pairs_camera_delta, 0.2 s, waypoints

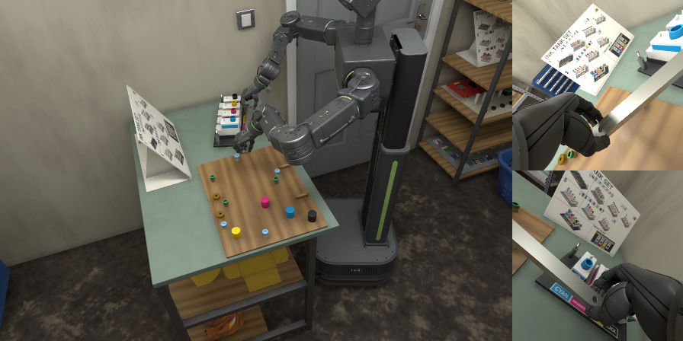R -25 -282 1740, 8 72 69, -100 1 10, 19, tips 13 24 104, 21 55 105, 6 55 105, -8 36 47, -18 35 43. L -43 -80 1528, 8 72 68, 100 -1 -9, 19, tips 12 -23 104, 19 -54 105, 5 -54 105, -8 -35 47, -18 -35 43. Base. Camera 1127, -7 -72 -69

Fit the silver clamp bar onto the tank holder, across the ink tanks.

R: position x=+1 y=+0 z=-2 rotation rx=+0.1 ry=-0.1 rz=+0.0 grip=-15 thumb thumb_x=+2 thumb_y=+23 thumb_z=-9 index index_x=-2 index_y=-13 index_z=-4 middle middle_x=+0 middle_y=-10 middle_z=-4 ring ring_x=+0 ring_y=+0 ring_z=+0 little little_x=+1 little_y=-1 little_z=+1 | L: position x=+1 y=+0 z=-2 rotation rx=+0.1 ry=-0.1 rz=+0.0 grip=-15 thumb thumb_x=+2 thumb_y=-22 thumb_z=-8 index index_x=-1 index_y=+11 index_z=-4 middle middle_x=+0 middle_y=+10 middle_z=-5 ring ring_x=+0 ring_y=+1 ring_z=+1 little little_x=+0 little_y=+0 little_z=+0 | base forward=+7 left=-3 turn_left=-1.1
